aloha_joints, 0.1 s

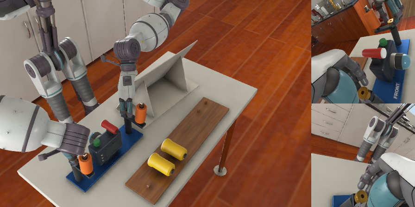R joints 93 64 -110 99 117 -82 -122, 479 -367 157, 0 1 -100, -86 51 0, 30, tips 21 33 153, 34 83 154, 8 82 154. L joints 63 37 -82 124 34 -65 43, 478 -68 158, -1 -1 -100, -69 72 0, 30, tips 21 -33 153, 33 -83 154, 9 -83 154. Torso joints 557. Base. Camera 1124 -718 1080, -43 57 -70, 80 60 0
[1.095, 0.639, -1.439, 2.165, 0.585, -1.130, 0.755, 0.25, 0.021, -0.033, 0.153, 0.033, -0.083, 0.154, 0.009, -0.083, 0.154, 1.616, 1.113, -1.912, 1.735, 2.040, -1.429, -2.123, 0.25, 0.021, 0.033, 0.153, 0.034, 0.083, 0.154, 0.008, 0.082, 0.154, 0.557, 0.000, 0.000, 0.000]

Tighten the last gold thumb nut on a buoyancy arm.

[1.095, 0.637, -1.442, 2.165, 0.578, -1.133, 0.754, 0.26, 0.021, -0.032, 0.153, 0.033, -0.083, 0.154, 0.009, -0.083, 0.154, 1.615, 1.111, -1.914, 1.733, 2.036, -1.431, -2.114, 0.25, 0.021, 0.033, 0.153, 0.034, 0.083, 0.154, 0.009, 0.083, 0.154, 0.557, 0.000, 0.000, 0.000]
